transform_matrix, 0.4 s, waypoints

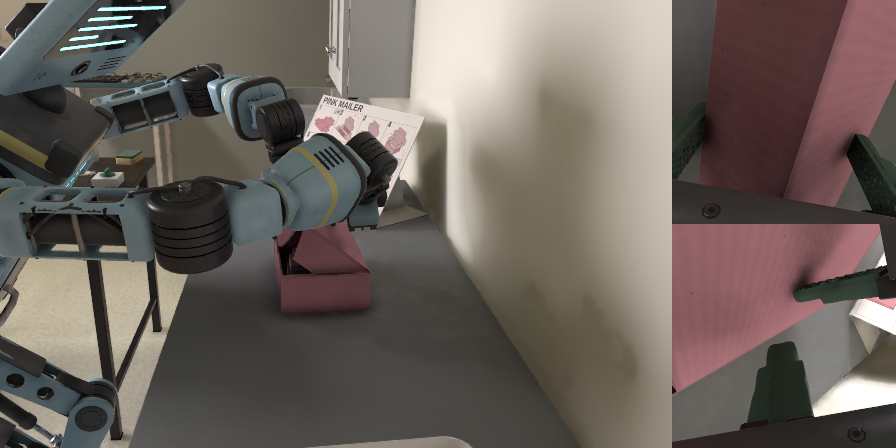R 671 -54 151, 5 69 -72, -2 72 69, 0. L 584 4 123, 20 0 -98, 98 -1 20, 103. Base. Camera 452 -1083 538, 17 92 -35, 99 -17 2
right matrix: -0.998 -0.019 0.052 0.671 0.022 0.725 0.689 -0.054 -0.050 0.689 -0.723 0.151; gripper: 0.000
left matrix: 0.011 0.980 0.199 0.584 1.000 -0.012 0.002 0.004 0.005 0.199 -0.980 0.123; gripper: 0.103
base: 0.000 0.000 0.000

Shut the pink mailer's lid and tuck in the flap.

right matrix: -0.999 -0.021 0.041 0.620 0.015 0.683 0.731 -0.053 -0.043 0.730 -0.682 0.173
left matrix: 0.007 0.985 0.170 0.582 1.000 -0.007 0.001 0.004 0.002 0.170 -0.985 0.120; gripper: 0.102
